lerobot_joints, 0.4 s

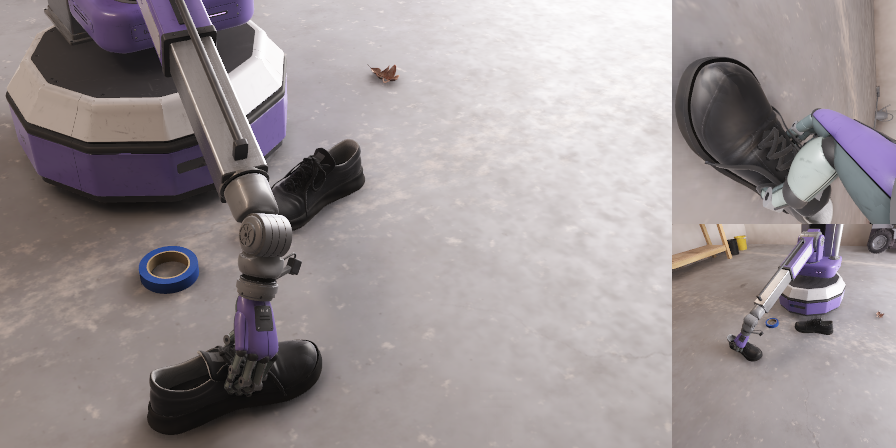R joints 8 70 274 -29 -48 -1, 801 -184 58, -28 -47 -84, 96 -7 -28, 63, tips 15 7 122, 21 87 123, 4 84 123, -13 82 119, -28 84 106. Torso joints 27. Camera 1716 -549 1109, -68 41 -61, 52 86 0
{"j1.pos": 7.8, "j2.pos": 69.7, "j3.pos": 274.4, "j4.pos": -29.4, "j5.pos": -47.8, "j6.pos": -1.0, "grip.pos": 68, "thumb_x.pos": 14.8, "thumb_y.pos": 7.1, "thumb_z.pos": 122.3, "index_x.pos": 21.3, "index_y.pos": 86.8, "index_z.pos": 123.0, "middle_x.pos": 4.0, "middle_y.pos": 84.1, "middle_z.pos": 122.5, "ring_x.pos": -12.9, "ring_y.pos": 82.3, "ring_z.pos": 119.3, "little_x.pos": -27.8, "little_y.pos": 83.9, "little_z.pos": 105.9, "t1.pos": 26.8}

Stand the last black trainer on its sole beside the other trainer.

{"j1.pos": 7.8, "j2.pos": 69.8, "j3.pos": 273.7, "j4.pos": -29.4, "j5.pos": -47.9, "j6.pos": -1.1, "grip.pos": 48, "thumb_x.pos": 15.9, "thumb_y.pos": 18.8, "thumb_z.pos": 121.4, "index_x.pos": 21.2, "index_y.pos": 77.6, "index_z.pos": 123.0, "middle_x.pos": 4.0, "middle_y.pos": 82.6, "middle_z.pos": 122.0, "ring_x.pos": -12.9, "ring_y.pos": 79.8, "ring_z.pos": 119.3, "little_x.pos": -27.7, "little_y.pos": 81.2, "little_z.pos": 106.8, "t1.pos": 26.8}
